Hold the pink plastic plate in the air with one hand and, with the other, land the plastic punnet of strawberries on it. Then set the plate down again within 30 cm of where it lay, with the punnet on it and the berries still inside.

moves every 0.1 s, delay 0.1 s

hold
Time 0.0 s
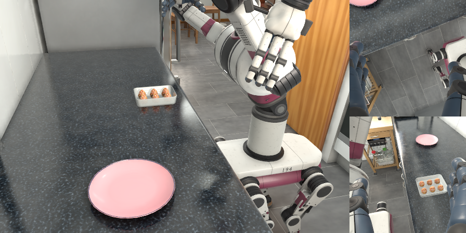C529 R509547552506537407400498493126t500425645i523574647m500574647r477574647e513567673 L550558419469595509522498598126t500576645i523426647m500426647r477426647e541524485

R499501500 L499501500
hold
Re503497502 Le501497501
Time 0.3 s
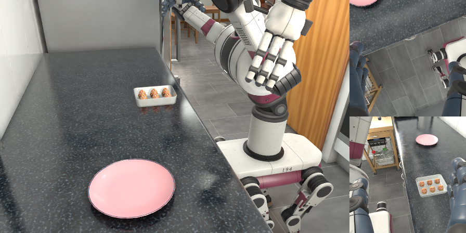C529 R509547552506537407400498493126t500425645i523574647m500574647r477574647e513567673 L550558419469595509522498598126t500576645i523426647m500426647r477426647e541524485

Re506495503 Le502494503
R501500500e507493503 L501500500e503492503
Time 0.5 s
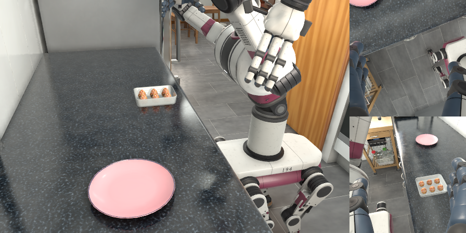C529 R509548552506537407400498493126t500425645i523574647m500574647r477574647e514567674 L549558419469595509522497598126t500576645i523426647m500426647r477426647e541523486

R500502500e508493503 Le502492504
Re509492504 L498502500e503491504
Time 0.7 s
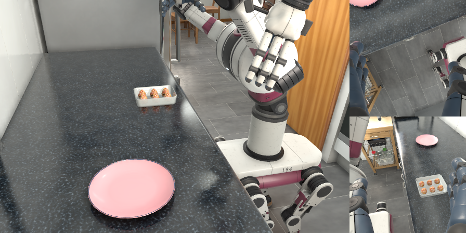C529 R509547552506536407400498493126t500425645i523574647m500574647r477574647e515565674 L550558419469595509522498598126t500576645i523426647m500426647r477426647e542521486

Re510490504 Le504489505
Re511488504 Le505488505
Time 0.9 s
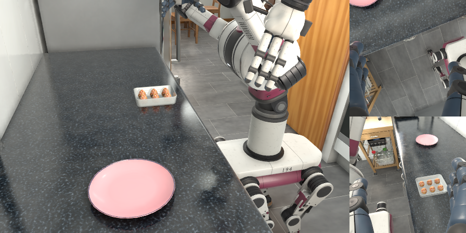C529 R509548552506536407400498493126t500425645i523574647m500574647r477574647e517564675 L550558419469595509522497598126t500576645i523426647m500426647r477426647e542520487

Re512487504 Le506487505
Re512486504 Le507486505
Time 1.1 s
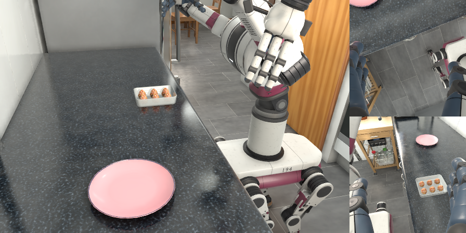C529 R509547552506536407400498493126t500425645i523574647m500574647r477574647e520561676 L550558419469595509522498598126t500576645i523426647m500426647r477426647e544517488

Re512486504 Le507485504
Re513484503 L500501500e507484504
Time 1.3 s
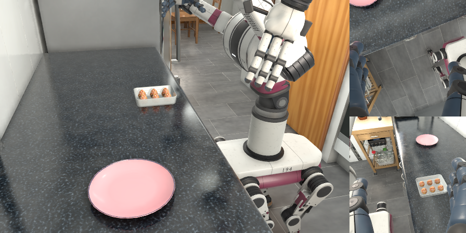C529 R509548552506536407400498493126t500425645i523574647m500574647r477574647e522558677 L550558419469595509522497598126t500576645i523426647m500426647r477426647e545514489

R500501500e513483503 Le508483504
Re512483503 L500501500e507484504
